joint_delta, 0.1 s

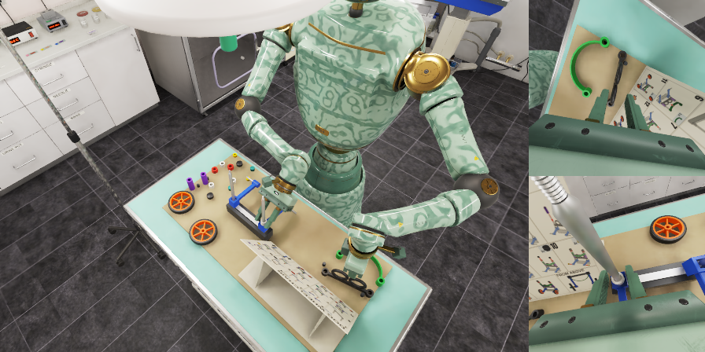R joints 57 0 -83 82 32 -99 -67, 534 67 101, 73 0 -69, 0 -100 0, 31. L joints 55 56 -54 96 101 -114 -5, 482 366 128, -1 6 -100, 96 26 1, 30. Torso joints 300. Base. Camera 878 424 958, -44 -44 -78, -69 73 -2

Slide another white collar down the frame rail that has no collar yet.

R489511500550514449525500
